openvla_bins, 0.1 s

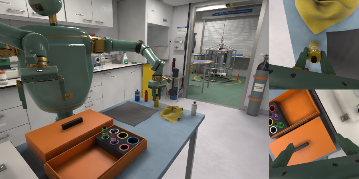R -315 42 529, 20 98 1, -80 17 -57, 110. L 142 56 965, 1 96 29, -81 18 -56, 31. Base. Camera 391, 0 -96 -29

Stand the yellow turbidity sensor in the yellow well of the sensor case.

128 128 128 128 128 128 255 128 118 125 128 128 128 61 128 128 128
